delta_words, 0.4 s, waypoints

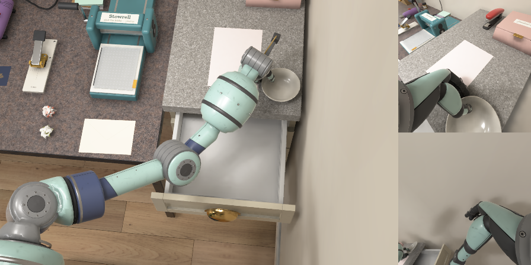R -60 979 -46, 16 51 85, 98 1 -19, 96, tips 15 -12 123, 21 106 124, 4 106 125, -13 107 122. L 114 1287 755, 55 83 4, 73 -46 -51, 19, tips 15 -29 124, 24 -63 125, 6 -64 125, -10 -40 63. Camera 1455, -6 91 41, 100 6 0

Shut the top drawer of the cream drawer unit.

L left 6 up 16 away 5 close 1t500499501i500499500m500500501r500500504
